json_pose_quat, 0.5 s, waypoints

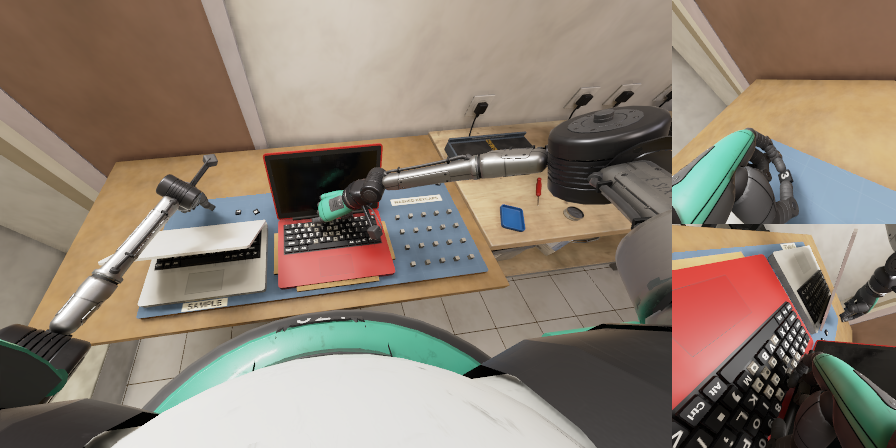R 450 -44 883, 35 -7 -93, -6 99 -10, 25, tips 16 18 107, 17 72 103, 6 44 74, -10 40 66, -22 39 60. L 532 336 904, 20 -13 -97, -59 -81 -1, 5, tips 18 -32 106, 18 -60 109, 6 -45 65, -10 -42 58, -21 -41 52. Base. Head -7 58. Camera 68 -8 1466, 53 -6 -85, -11 -99 0
{"right": {"position": [0.450, -0.044, 0.883], "rotation": [0.176, -0.037, 0.983, -0.042], "gripper": 0.025, "thumb": [0.016, 0.018, 0.107], "index": [0.017, 0.072, 0.103], "middle": [0.006, 0.044, 0.074], "ring": [-0.010, 0.040, 0.066], "little": [-0.022, 0.039, 0.060]}, "left": {"position": [0.532, 0.336, 0.904], "rotation": [0.031, 0.944, -0.309, 0.114], "gripper": 0.005, "thumb": [0.018, -0.032, 0.106], "index": [0.018, -0.060, 0.109], "middle": [0.006, -0.045, 0.065], "ring": [-0.010, -0.042, 0.058], "little": [-0.021, -0.041, 0.052]}, "base": [0.000, 0.000, 0.000], "head": [-0.114, 1.004]}

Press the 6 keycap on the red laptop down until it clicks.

{"right": {"position": [0.436, -0.089, 0.912], "rotation": [0.154, -0.011, 0.987, -0.054], "gripper": 0.029, "index": [0.016, 0.077, 0.109], "ring": [-0.010, 0.040, 0.065], "little": [-0.021, 0.039, 0.060]}, "left": {"position": [0.498, 0.242, 0.929], "rotation": [0.020, 0.969, -0.217, 0.113], "gripper": 0.000, "thumb": [0.018, -0.035, 0.104], "index": [0.019, -0.055, 0.106], "ring": [-0.011, -0.042, 0.057]}, "head": [-0.113, 1.003]}
